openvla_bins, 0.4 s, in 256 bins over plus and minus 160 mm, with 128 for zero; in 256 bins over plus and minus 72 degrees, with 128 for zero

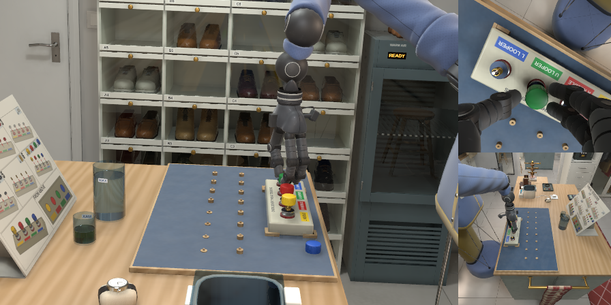R 137 51 1636, -4 96 29, 41 28 -87, 36, tips 0 -30 177, 15 28 178, -15 28 178. Camera 610, 4 -96 -29

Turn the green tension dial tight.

127 128 127 131 58 107 60 128 128 128 128 128 128 128 128 128
